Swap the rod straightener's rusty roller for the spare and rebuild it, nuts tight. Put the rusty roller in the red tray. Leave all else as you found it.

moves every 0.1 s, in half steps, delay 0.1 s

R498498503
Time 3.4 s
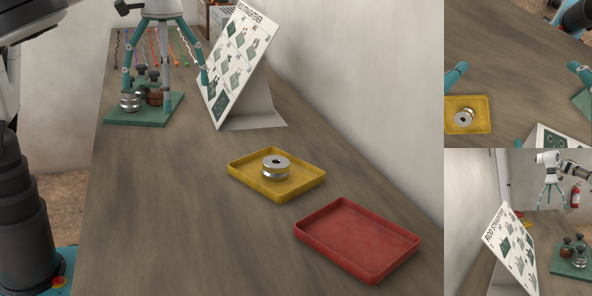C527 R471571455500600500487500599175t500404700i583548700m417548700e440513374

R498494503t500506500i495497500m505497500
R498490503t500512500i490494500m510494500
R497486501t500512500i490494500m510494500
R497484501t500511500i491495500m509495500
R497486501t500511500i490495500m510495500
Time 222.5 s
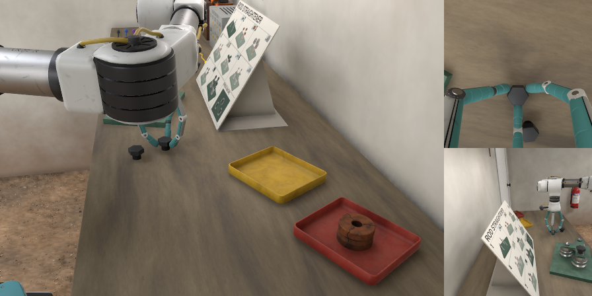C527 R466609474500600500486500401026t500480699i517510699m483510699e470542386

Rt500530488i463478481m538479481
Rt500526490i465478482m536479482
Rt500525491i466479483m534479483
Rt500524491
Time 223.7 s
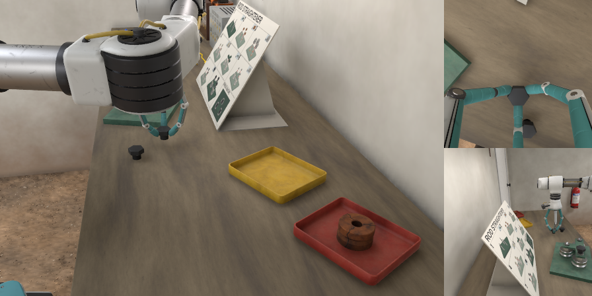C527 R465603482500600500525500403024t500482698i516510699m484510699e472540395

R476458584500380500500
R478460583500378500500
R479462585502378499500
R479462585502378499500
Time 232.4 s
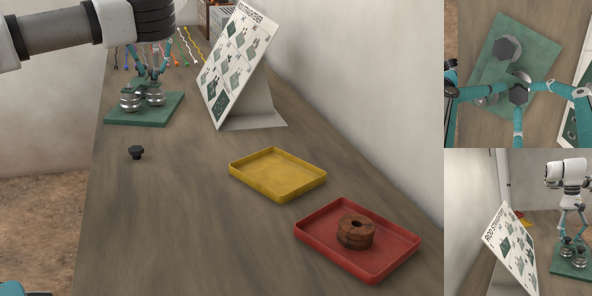C527 R452586536500600500600500501044t500472699i525514699m476514699e464531449

R496496502500354500500
R496496500500356500500
R496498500500360500500
R497498499500376500500
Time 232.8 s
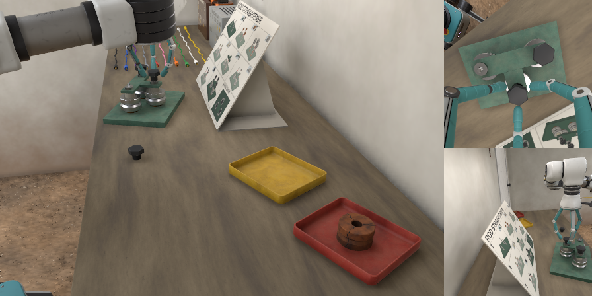C527 R452586536500600500573500568044t500472699i525514699m476514699e464531449

R497498499500398500500t500501500i498499500m502499500
R497496499500436500500t500507500i493496500m504498500
Rt500510500i492495500
Rt500503500i496498500m504498500
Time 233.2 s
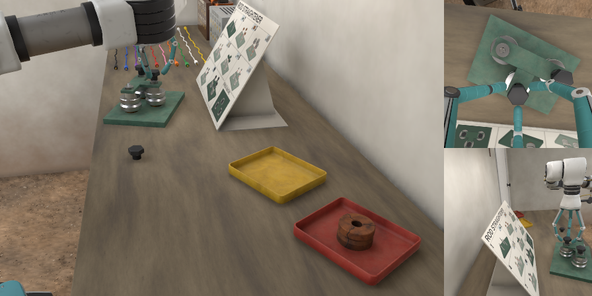C527 R452586536500600500517500599036t500476699i521512699m478513699e464532449

R496498502499508498500t500503500i497499500m504498500
R498498501499548498500t500499500i501500500
R498498501500594500500t500506498i491495497m508495497e500494500
R497498499500628500500t500522492i471483487m528484488
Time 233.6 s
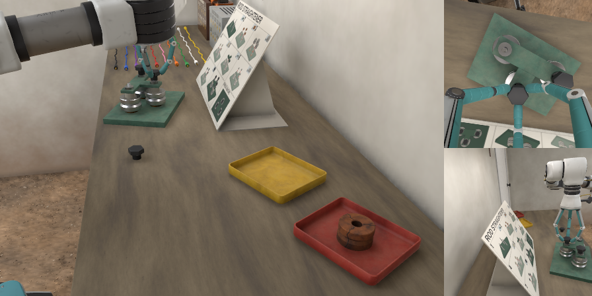C527 R452586536500600500522500598029t500479699i518510699m482511699e464531450

R497498499502640499500t500537484i454474474m544474475
R496498500502644499500t500538483i452473472m546472473
R496498502502644499500t500536484i452474473m544472474
R498498501500646500500t500535485i453475473m543472474
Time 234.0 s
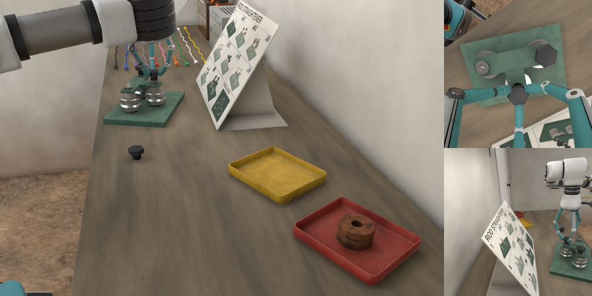C527 R452586536500600500589500546024t500482697i516508698m485511698e464530449

R498498501500644500500m543472475
R498498501500646500500t500534486
R497498499500644500500
R497498499500646500500
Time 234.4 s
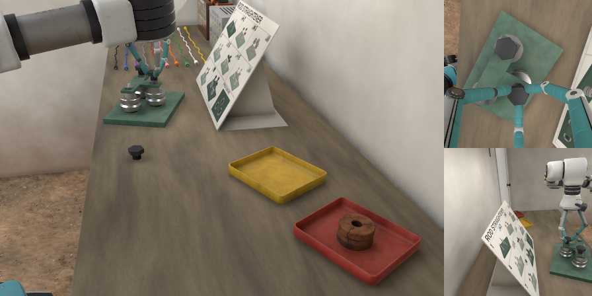C527 R452586536500600500597500475024t500482697i516509698m485511698e464530449

R497498499500644500500
R497498499500646500500i454476474m542472475
R497498499500644500500
R496498500500646500500
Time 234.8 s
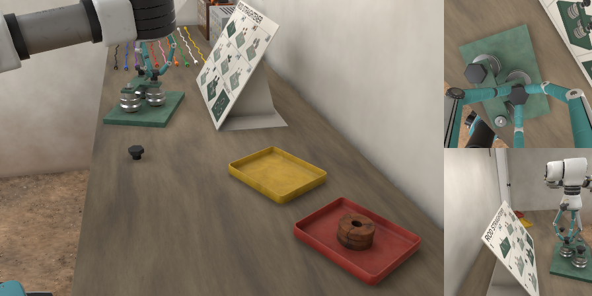C527 R453586536500600500537500407024t500482697i516509698m485511698e464530449

R496498500500644500500
R496498500500644500500e500492496
R496498500502644499500
R496498500502646499500
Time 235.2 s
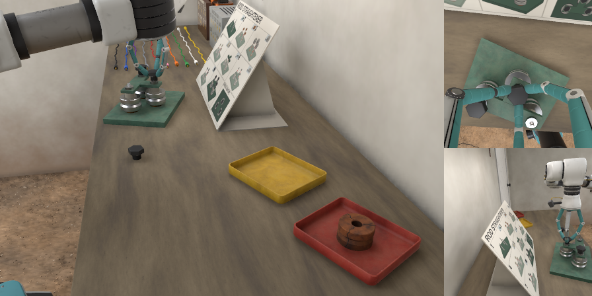C527 R453586536500600500456500410024t500482697i516509698m485510698e464528449

R496498500500646500500
R496498500500646500500
R496498500500644500500
R496498500500644500500
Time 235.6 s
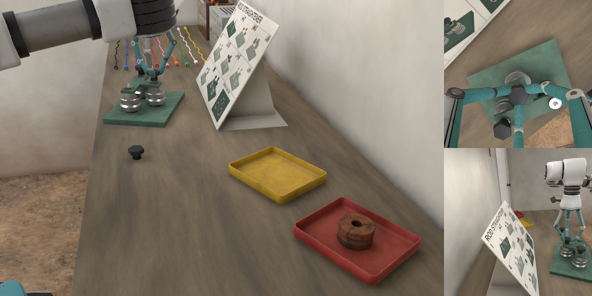C527 R453587536500600500404500473024t500482697i516509698m485510698e464527449

R496498500500642500500i453476474m542471475
R496498502500628500500
R496498502500606500500t500526490i463481482m533478483
R496498502500568500500t500509497i487493496m512493496
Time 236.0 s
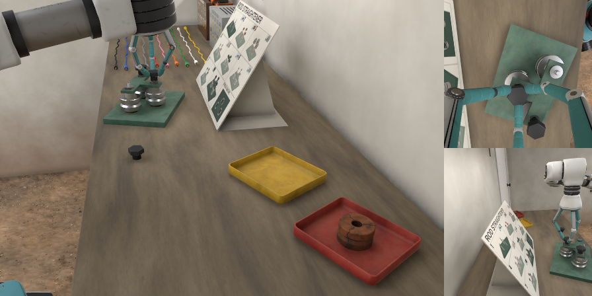C527 R453587536500600500409500542024t500482697i515509698m484510698e464527448

Rt500499500i501500500m500501500
Rt500499500i501500500
Rt500499500i501501500m499501500
Rt500499500i501501500m499501500
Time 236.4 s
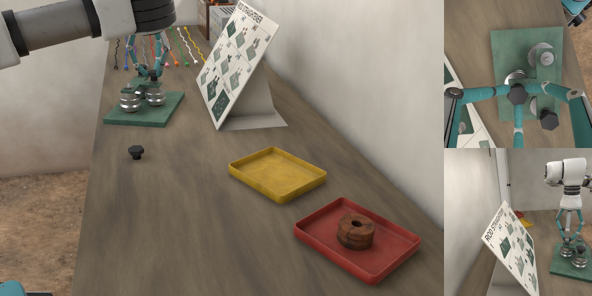C527 R452586536500600500426500567029t500479698i518510699m482511698e464527449

Rt500496500i505504500m495503500
Rt500493501i506504500m494503500
Rm495502501
R497498499499474498500t500497502
R497498499499430498500t500500501
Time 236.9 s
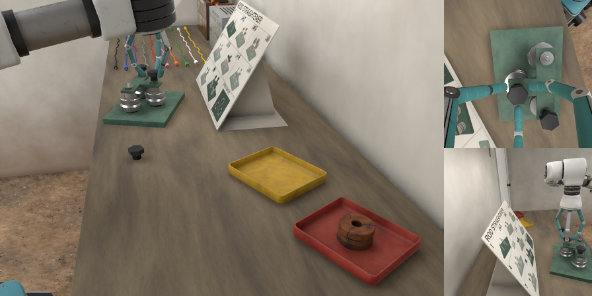C527 R452587536500600500425500567043t500472699i524514699m476514699e464527449

R497498499500388500500
R497498499500364500500i500500501
R498498501500358500500
R498496501500356500500
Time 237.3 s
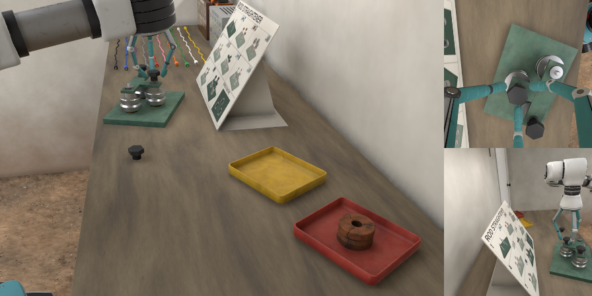C527 R452587536500600500402500522043t500472700i524514699m476514699e464527449

R496496502500356500500
R496496500500354500500
R496498500500354500500
R496498500500354500500
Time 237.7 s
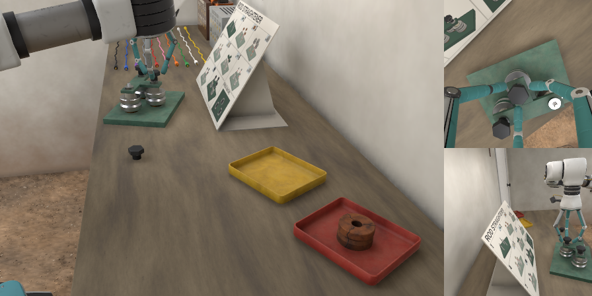C527 R452586536500600500425500434043t500472700i524514700m476514699e464529449

R498498501500356500500
R498498501500356500500
R497498499500356500500
R496498500500356500500
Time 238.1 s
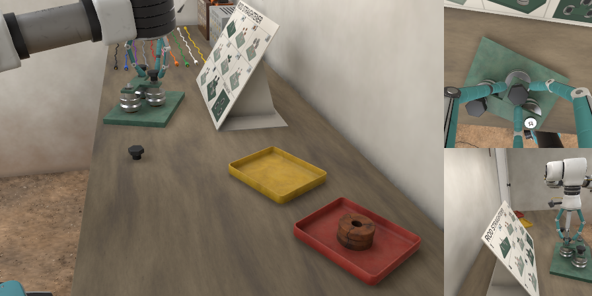C527 R453586536500600500499500400043t500472700i524514700m476514699e464529449

R496498500500356500500
R497498499500356500500
R497498499500354500500
R497498499500354500500
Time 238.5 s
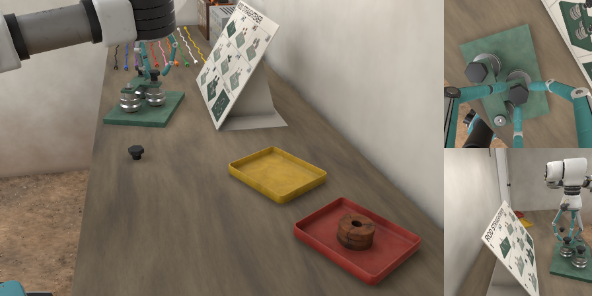C527 R452586536500600500566500425043t500472700i524514700m476514699e464530449

R498498501500354500500
R498498501500356500500
R498498501500356500500
R496498500500356500500
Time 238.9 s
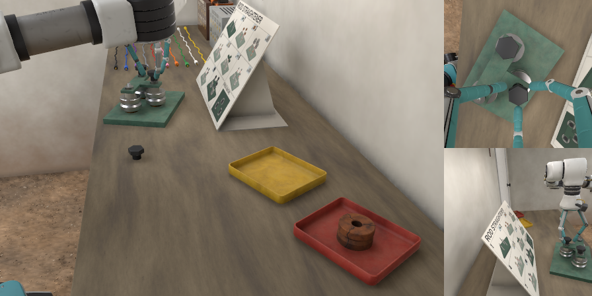C527 R453587536500600500600500509043t500472700i524514700m476514699e464531449

R496498500500356500500
R496498500500356500500
R498498501500364500500
R498498501500380500500
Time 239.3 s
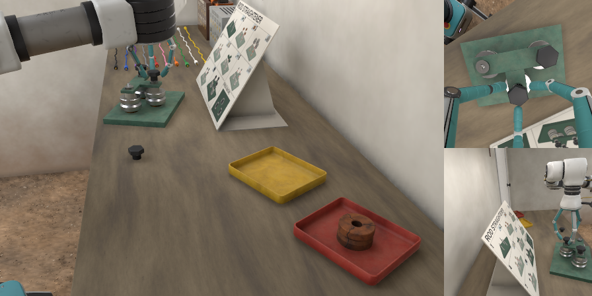C527 R452587536500600500568500573043t500472700i524514700m476514699e464531449

R498498501500412500500t500505500i495497500m504497500
hold
Rt500505500i495497500m504497500
Rt500505500i495498500m504498500
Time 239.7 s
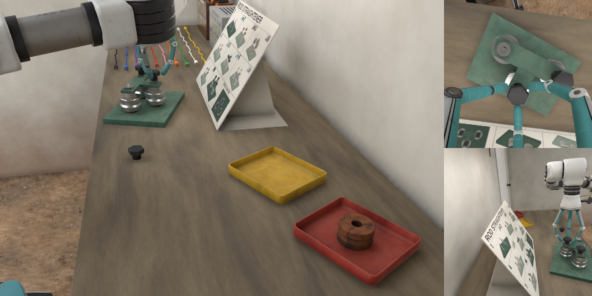C527 R453587536500600500517500599034t500477700i520511700m479512699e464532449

R496498500500526500500t500504499i494497498m505497499
R496498500500570500500t500517494i478487491m522488492
R497498499500612500500t500527490i466481484m533481485
R497498499500636500500t500525490i468482485m531481485
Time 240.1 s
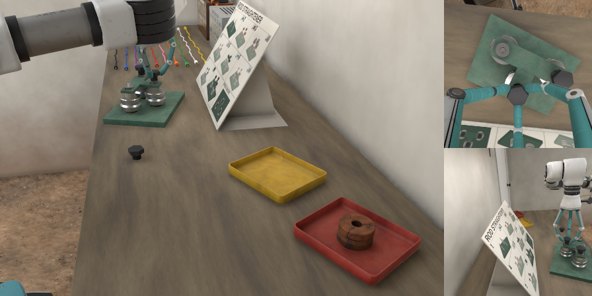C527 R452587536500600500537500593026t500481699i516509699m483510699e464532449

R497496499500642500500t500525491i467482485m531480485e500492500
R498496501500644500500t500524491i468482485
R498496501500644500500t500525491i466481484m532479484
R497496499500646500500
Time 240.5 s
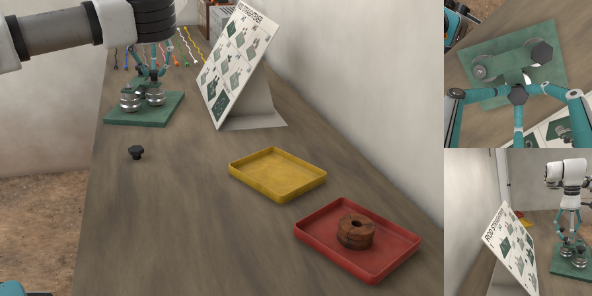C527 R452587536500600500588500547025t500482698i516509699m484510699e464531449

R497496499500646500500
R497496499500646500500
R496496500500644500500
R496496500500644500500
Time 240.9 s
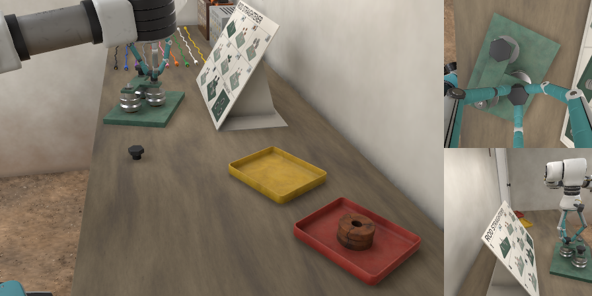C527 R453587536500600500594500465025t500482698i516509699m484510699e464530449

R496496500500644500500
R496496500500646500500
R496496500500646500500t500524491i466482484m531479484
R496496500500646500500
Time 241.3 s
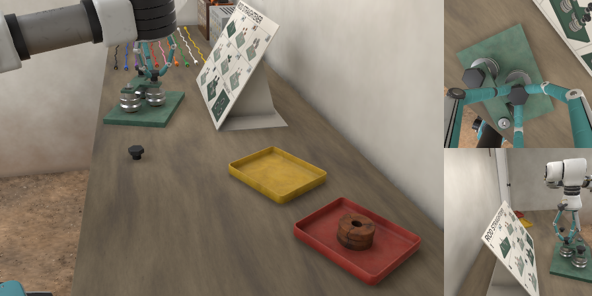C527 R453587536500600500527500404025t500482698i516509699m484510699e464530449

R496496500500644500500
R496496500500644500500
R496496500500644500500t500526490i464482483m532478483
R496496500500646500500
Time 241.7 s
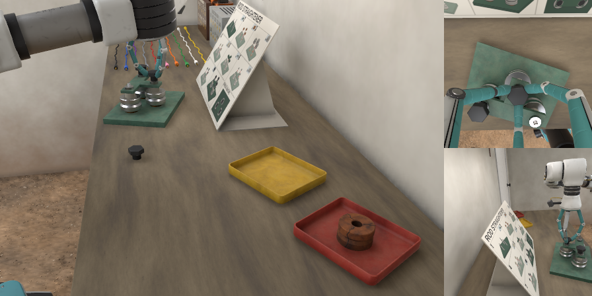C527 R453587536500600500456500410025t500482698i516509699m484510699e464529449

R496496500500646500500e500492496
R496496500502646499500
R496496500502644499500
R496496502500644500500
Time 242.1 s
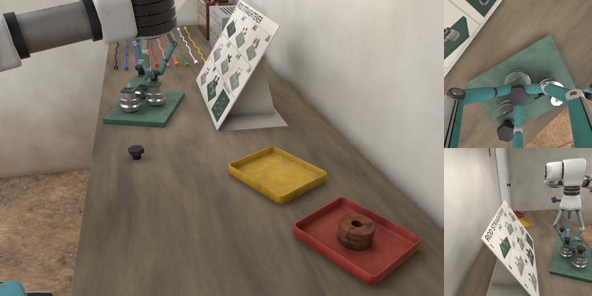C527 R453587536500600500401500483024t500482698i516509699m484510699e464528448

R496496502500636500500
R496496502500620500500
R496496502500588500500t500513496i481490493m517488493
Rt500501500i500500501m500500501
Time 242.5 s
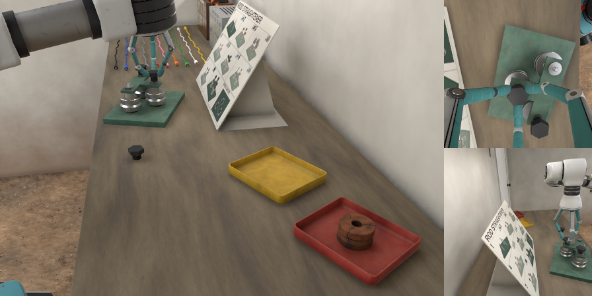C527 R453587536500600500417500556024t500481698i516509699m483510699e464527448

Rt500499500i501501500m499501500
Rt500499500i501501500m499501500
Rt500499499i501501499m498501499
Rt500498500i501502500m498501500
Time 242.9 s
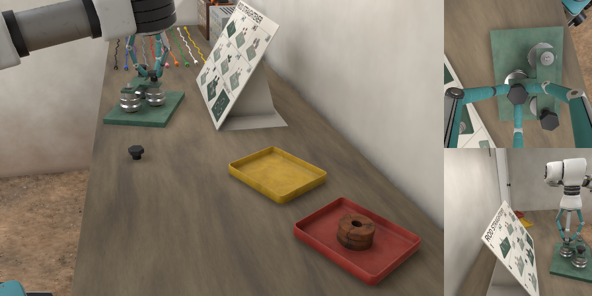C527 R452587536500600500425500567030t500478699i518510699m482511699e464527448

Rt500494500i506504500m495503500
Rt500493501
Rt500496501m496502500
R497500499499492498500
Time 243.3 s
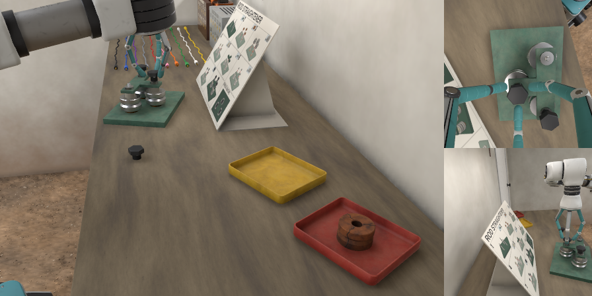C527 R452587536500600500425500566042t500472699i524514699m477514699e464527448

R497500499499454498500
R497498499499408498500
R496498500500374500500
R497498499500360500500
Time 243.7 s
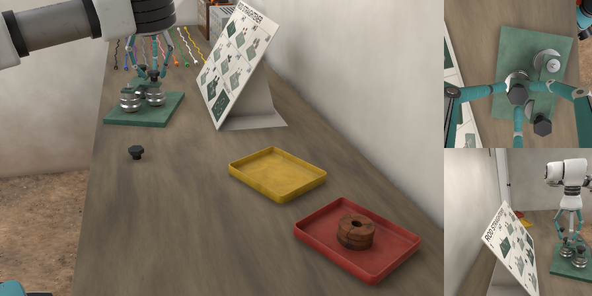C527 R453587536500600500409500541043t500472699i524514699m476514699e464527449

R497498499500356500500
R498496501500356500500
R496496502500356500500
R496498502500356500500
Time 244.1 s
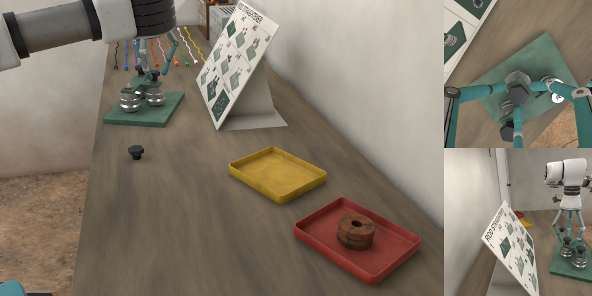C527 R453587536500600500413500451043t500472699i524514699m476514699e464529449

R496498500499354498500
R497498499499354498500
R497498499500354500500
R498498501500356500500
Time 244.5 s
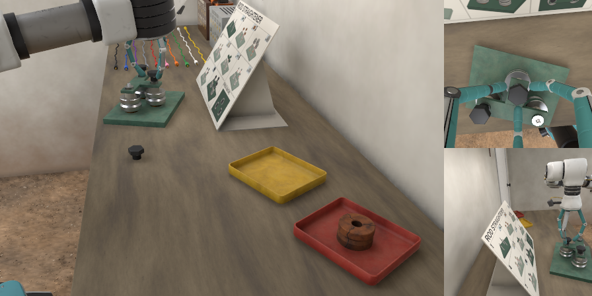C527 R452587536500600500468500405043t500472699i524514699m476514699e464529449

R498498501500356500500
R497498499500356500500
R496498500500356500500
R496498500500356500500
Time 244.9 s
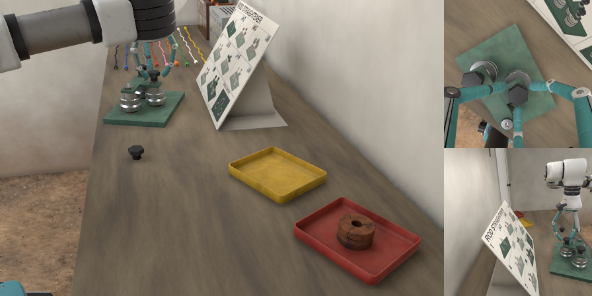C527 R452587536500600500549500413043t500472699i524514699m476514699e464530449

R498498501500356500500
R497496499500354500500
R497496499500354500500
R497498499500354500500
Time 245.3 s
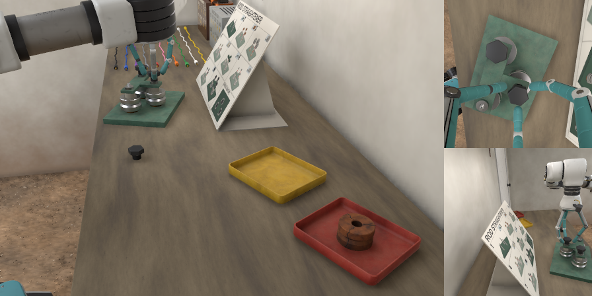C527 R452587536500600500598500478043t500472699i524514699m476514699e464531449

R496498502500356500500
R496498502500356500500
R496498502500356500500
R497498499500358500500
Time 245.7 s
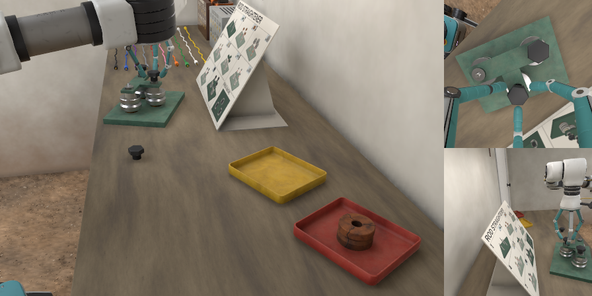C527 R452587536500600500582500558043t500472699i524514699m476514699e464531449

R497498499499372498500
R497498499499394498500t500503500i498499500m501499500
R496498500500432500500t500505500i496498500m506496500
Rt500505500m508495500
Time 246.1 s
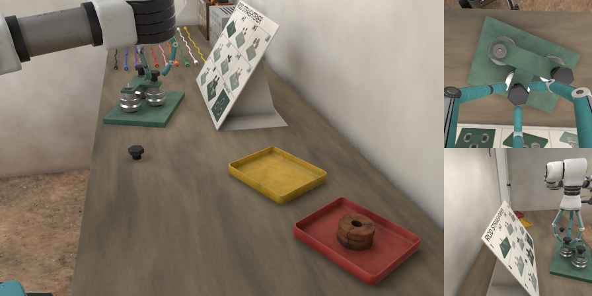C527 R453587536500600500524500597041t500474699i523514699m476514699e464532449

Rt500505500i496498500m503498500
R498498501500508500500t500505500i496498500m503498500
R498498501500548500500i496497500m499501500
R498498501500592500500t500505498i494496498m508496498
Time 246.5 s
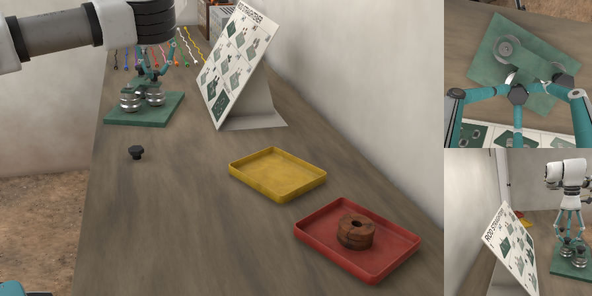C527 R453587536500600500522500598029t500480700i518511699m481511699e464532449

R496498502500626500500t500515495i482490493m519488493
R496498502499640498500t500522491i473486488m528483488e499492498
R496498500499644498500t500521492i475487489m525484489
R496498500500646500500t500519493i476488490m524485490
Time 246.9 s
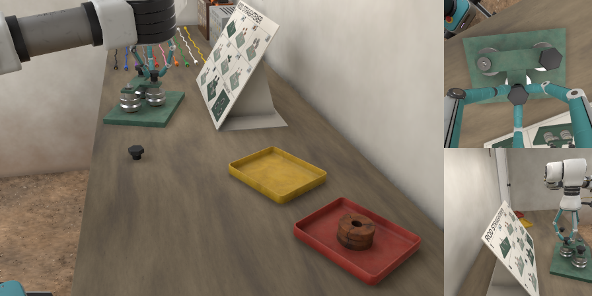C527 R452587536500600500583500556025t500482698i517509698m483510699e464531449

R498496501502646499500i476487490m525484489
R498496501502646499500t500520493i475486489m526483488
R498496501500644500500
R497496499500644500500
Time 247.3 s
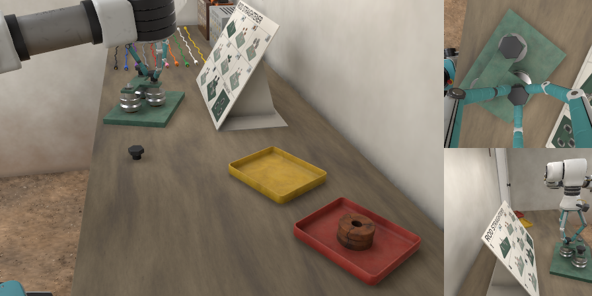C527 R452587536500600500597500475025t500482698i517510698m483510699e464530449

R497498499500646500500
R497496499500646500500i474486489m526483488
R497496499500646500500
R497496499500644500500
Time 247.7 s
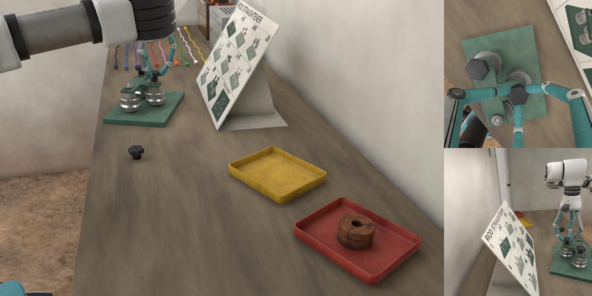C527 R452587536500600500555500417025t500482698i517509698m484510699e464530449

R497498499500644500500
R496498500500644500500
R496498500500646500500
R496496500500646500500i473487489m526482488
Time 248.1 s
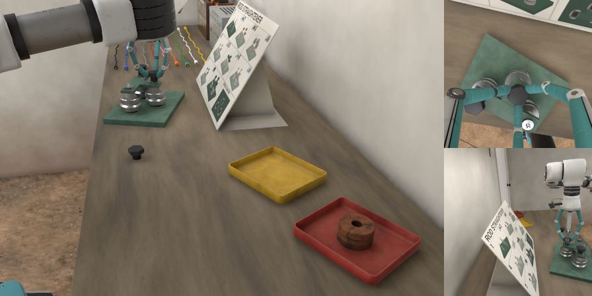C527 R453587536500600500476500403025t500482698i517509698m484510698e464530449

R496496500500646500500t500522492i471486488m528481487
R496496500499644498500t500526490i467484485m532479484
R496498500499644498500t500529489i463481482m536477481
R496498500500644500500t500530488i462480481m538476480e499490498
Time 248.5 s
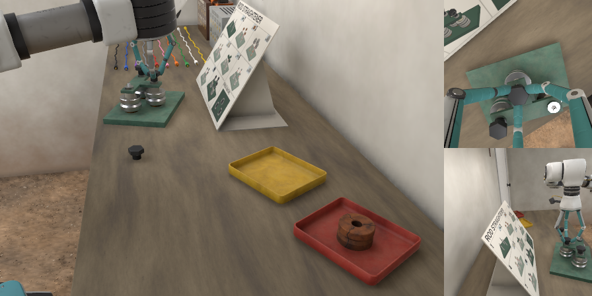C527 R453587536500600500412500453025t500482698i516510698m483510698e464529449

R496498500502646499500
R496496500502642499500t500529488m537476480
R496496500500628500500t500526490i467483484m533478483
R496496502500606500500t500517495i478489492m522486491
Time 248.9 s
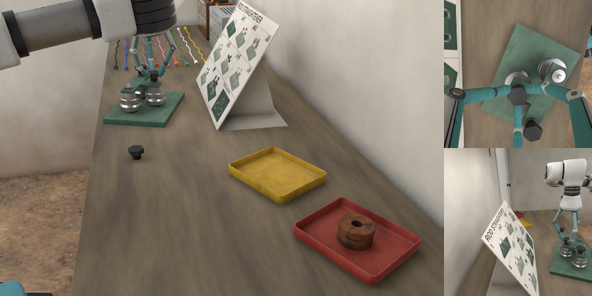C527 R453587536500600500409500542025t500482698i516510698m483509698e464527448

R496496502500568500500t500506499i493496498m508495498
Rt500499500i501500500m500501500
Rm499501500
Rt500499499i501501499
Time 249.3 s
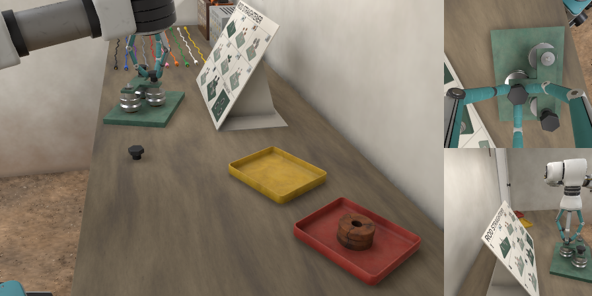C527 R453587536500600500425500567028t500479699i518510699m482510699e464527448

Rt500499500i501501500m498501500
Rt500495500i504503500m495503500
Rt500494501i505503501
hold
hold
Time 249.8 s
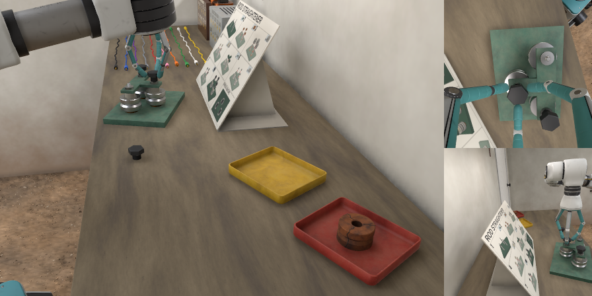C527 R452587536500600500426500567038t500474699i522512699m478513699e464527448

R497500499500452500500i501501500m499501500
R497500499500406500500
R497498499500368500500
R497498499499360498500t500499500
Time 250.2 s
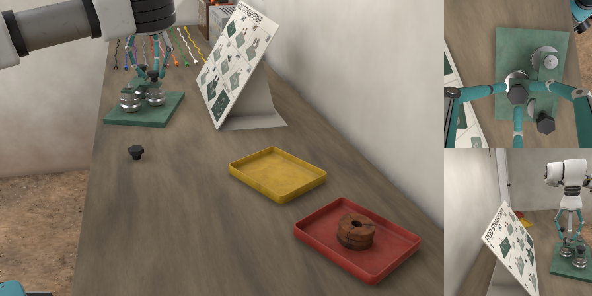C527 R452587536500600500409500541043t500472699i524514699m476514699e464528448

R496496500499356498500
R496498500499356498500
R496498502500354500500
R498498501500356500500
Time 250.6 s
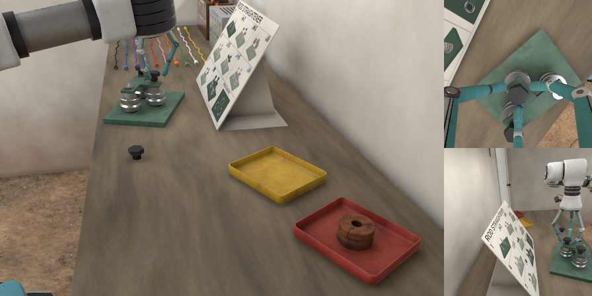C527 R452587536500600500408500460043t500472699i524514699m476514699e464528449

R498498501500356500500
R497498499499356498500
R497498499499354498500
R496498500500354500500
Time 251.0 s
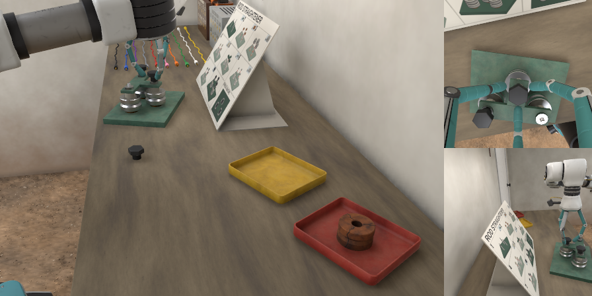C527 R453587536500600500468500405043t500472699i524514699m476514699e464529449

R496498500500356500500
R498498501500356500500
R498496501500356500500
R498496501500356500500
